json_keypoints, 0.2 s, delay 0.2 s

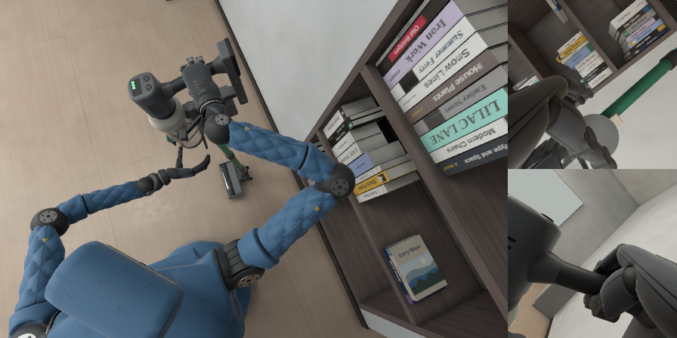R 620 -296 1159, 69 -9 -71, 72 9 69, 2, tips 16 35 120, 24 54 123, 6 53 121, -13 53 119. L 558 -226 764, 75 -66 -5, 66 75 6, 96, tips 17 13 122, 29 -106 123, 6 -107 125, -18 -107 121. Camera 150 -235 1776, 25 -19 -95, -37 -93 8
{"right": {"points": [536.5, -285.0, 1244.9, 611.9, -296.8, 1151.6, 627.8, -294.8, 1166.7], "thumb": [15.7, 34.8, 120.3], "index": [24.1, 53.9, 123.1], "middle": [5.6, 52.6, 120.7], "ring": [-13.2, 53.2, 118.9]}, "left": {"points": [468.1, -146.1, 770.8, 596.4, -182.3, 767.9, 519.4, -268.7, 760.6], "thumb": [16.9, 12.6, 122.0], "index": [29.1, -106.0, 123.5], "middle": [5.6, -106.9, 124.6], "ring": [-18.0, -107.0, 121.0]}}

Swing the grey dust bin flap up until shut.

{"right": {"points": [536.2, -284.8, 1246.8, 611.9, -296.1, 1153.9, 626.4, -294.2, 1167.6], "thumb": [20.6, 57.4, 111.5], "index": [23.1, 37.8, 116.1], "middle": [5.6, 52.5, 120.7], "ring": [-13.3, 53.0, 118.8]}, "left": {"points": [497.1, -176.0, 766.9, 624.8, -213.9, 764.0, 546.6, -299.4, 758.3]}}
